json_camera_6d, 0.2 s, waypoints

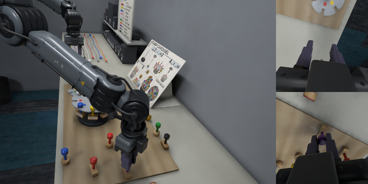R -29 218 578, -11 87 48, -54 35 -76, 21. L -356 -196 1046, -11 87 47, -91 10 -39, 42. Base. Camera 537, 11 -87 -48
{"right": {"position": [-0.029, 0.218, 0.578], "rotation": [0.834, 0.344, -0.431, -0.540, 0.352, -0.764], "gripper": 0.021}, "left": {"position": [-0.356, -0.196, 1.046], "rotation": [0.390, 0.477, -0.788, -0.914, 0.096, -0.394], "gripper": 0.042}, "base": [0.000, 0.000, 0.000]}

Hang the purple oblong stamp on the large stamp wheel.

{"right": {"position": [-0.024, 0.183, 0.559], "rotation": [0.834, 0.343, -0.433, -0.541, 0.350, -0.765], "gripper": 0.001}, "left": {"position": [-0.355, -0.196, 1.046], "rotation": [0.390, 0.477, -0.788, -0.914, 0.096, -0.394], "gripper": 0.042}, "base": [0.000, 0.000, 0.000]}
